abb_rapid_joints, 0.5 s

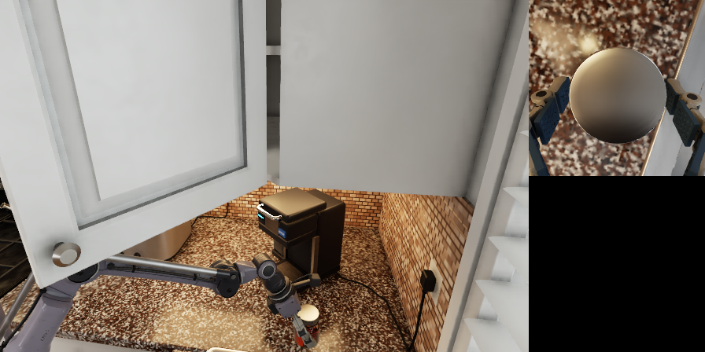R joints 12 36 117 -9 63 -161, 626 -164 43, 41 -23 -88, -48 -88 0, 90. Camera 173 -618 731, 54 76 -37, 82 -58 -1
MoveAbsJ [11.8,35.9,117.1,-8.9,63.1,-161.2], vmax, fine, tool0;
g_MoveTo 90.1;

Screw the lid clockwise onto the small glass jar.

MoveAbsJ [11.9,33.8,109.5,-8.3,64.6,-161.6], vmax, fine, tool0;
